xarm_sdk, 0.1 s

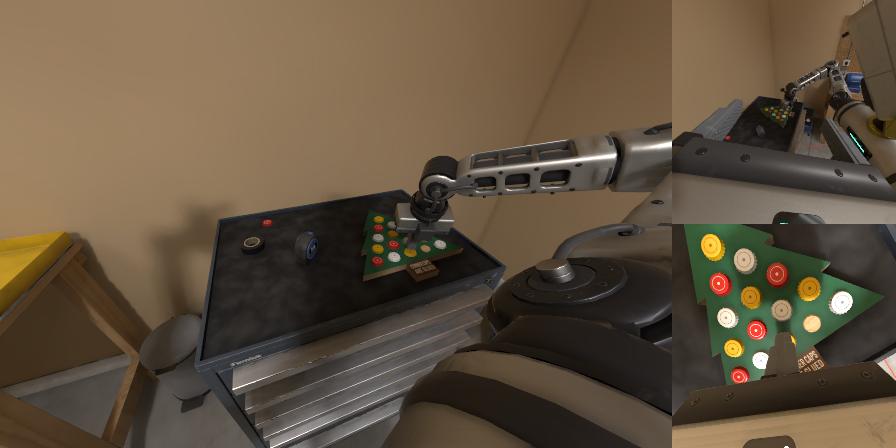R 300 -490 46, 20 -22 -95, -73 -68 0, 0. L 352 99 470, -9 -98 -18, -96 13 -25, 110. Base. Head -42 34. Camera 106 -59 401, 61 -55 -56, -67 -74 0
right.set_servo_cartesian([299.9, -489.8, 45.9, 179.8, -17.3, -46.9])
right.set_gripper_position(0)
left.set_servo_cartesian([351.6, 98.7, 469.8, -125.8, -72.3, -150.5])
left.set_gripper_position(850)
base.move(0.0, 0.0, 0.0)
head.move(-42.2, 34.3)

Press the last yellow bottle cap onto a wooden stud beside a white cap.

right.set_servo_cartesian([299.9, -489.8, 44.8, 179.8, -17.3, -46.8])
